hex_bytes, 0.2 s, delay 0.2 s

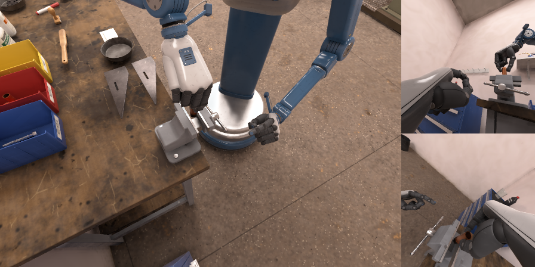R -19 494 376, -8 100 -4, 47 0 -88, 8, tips 23 45 177, 23 85 178, 9 64 89, -14 61 80, -31 60 72. L 185 721 395, -91 10 -39, -18 76 62, 0, tips 47 -111 134, 42 -157 172, 8 -57 91, -14 -53 83, -31 -53 77. Camera 1581, 1 88 48, 100 -1 0

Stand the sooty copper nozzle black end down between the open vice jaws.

8148028D9800800800FFF800800800800800800800800800800800800800800800800800800800800800FFF800800800800800800800800800800800800800800800
